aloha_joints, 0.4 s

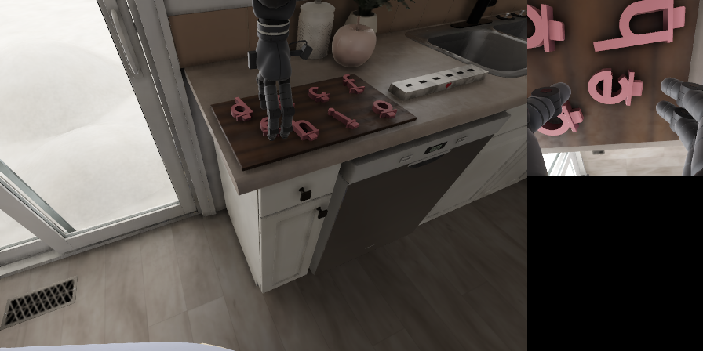R joints 124 2 -104 101 -70 31 -25, 621 209 52, 0 0 -100, -81 -59 0, 105, tips 0 -65 177, 15 63 178, -15 63 178. Torso joints 497. Base. Head 22 47. Camera 130 28 402, 63 26 -73, 37 -93 0
[2.170, 0.029, -1.811, 1.767, -1.226, 0.540, -0.443, 0.69, 0.000, -0.065, 0.177, 0.015, 0.063, 0.178, -0.015, 0.063, 0.178, 0.497, 0.000, 0.000, 0.000, 0.383, 0.819]

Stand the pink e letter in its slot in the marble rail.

[2.160, 0.029, -1.816, 1.770, -1.221, 0.529, -0.441, 0.50, 0.000, -0.053, 0.177, 0.015, 0.045, 0.178, -0.015, 0.045, 0.178, 0.497, 0.000, 0.000, 0.000, 0.383, 0.819]
